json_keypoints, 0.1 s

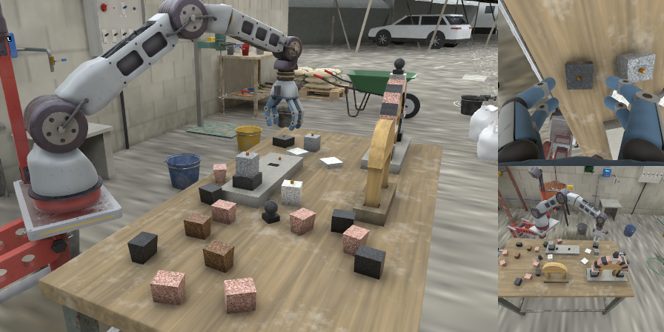R 1019 13 81, -2 0 -100, 25 -97 0, 75, tips 18 -46 146, 18 45 146, -18 46 146, -18 -46 146. Base. Camera 174 -1028 423, 52 78 -35, 83 -56 0
{"arm": {"points": [1021.2, 13.5, 201.4, 1007.2, 58.9, 81.5, 1031.3, -32.8, 81.4], "thumb": [18.4, -45.6, 146.4], "index": [18.4, 45.2, 146.1], "middle": [-18.4, 45.9, 146.4], "ring": [-18.4, -45.8, 146.5]}, "base": [0.0, 0.0, 0.000]}

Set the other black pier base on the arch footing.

{"arm": {"points": [1027.1, 17.9, 191.7, 1013.8, 63.7, 71.8, 1037.9, -28.3, 71.6], "thumb": [18.4, -45.5, 146.4], "index": [18.4, 45.6, 146.1], "middle": [-18.4, 46.2, 146.4], "ring": [-18.4, -46.1, 146.5]}, "base": [0.1, 0.0, 0.000]}
